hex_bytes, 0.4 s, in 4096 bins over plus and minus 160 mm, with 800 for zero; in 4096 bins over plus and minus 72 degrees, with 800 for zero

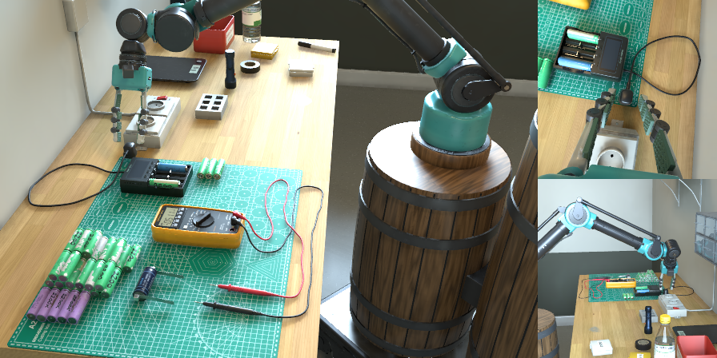R -325 742 1273, -6 88 -48, -99 0 14, 44. Camera 813, 1 56 83, 100 -1 0

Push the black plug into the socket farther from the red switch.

7FA7FC89D7FC80180A9F1
